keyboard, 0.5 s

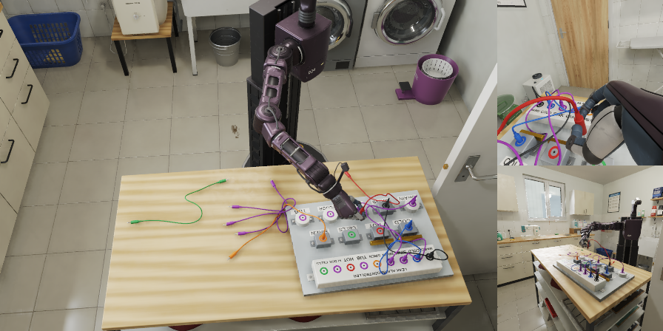R 336 1253 767, 75 66 8, 12 -2 -99, 2, tips 16 29 90, 16 47 92, 5 38 53, -8 36 47, -18 35 43. Base. Camera 1427, -2 79 61, 100 3 0

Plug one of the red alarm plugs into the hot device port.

> d5 f50 w1 i1 e6 l4 x2
